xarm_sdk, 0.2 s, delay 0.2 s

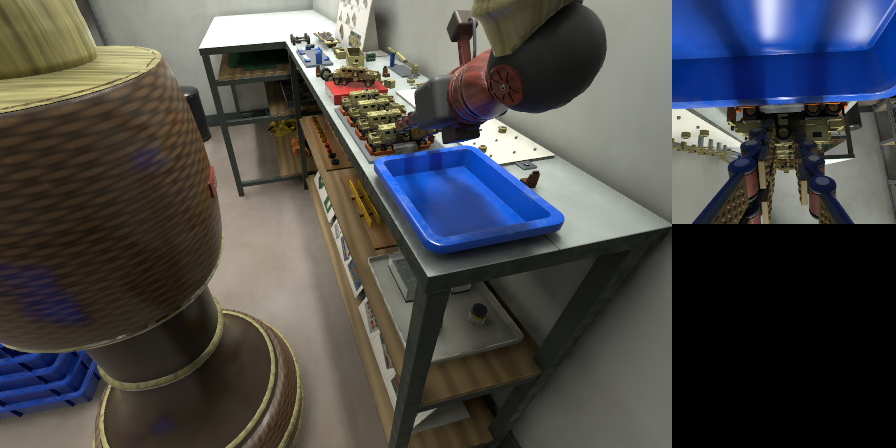R 535 -16 836, 1 85 -53, -100 1 0, 15. Base. Camera 303 -500 1052, 16 77 -62, 97 -23 -4
arm.set_servo_cartesian([535.3, -16.0, 836.4, 179.8, 58.3, -90.8])
arm.set_gripper_position(95)
base.move(0.0, 0.0, 0.0)

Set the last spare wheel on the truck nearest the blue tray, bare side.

arm.set_servo_cartesian([535.4, -16.0, 836.8, 179.8, 58.3, -90.8])
arm.set_gripper_position(193)
base.move(0.1, 0.0, 0.0)
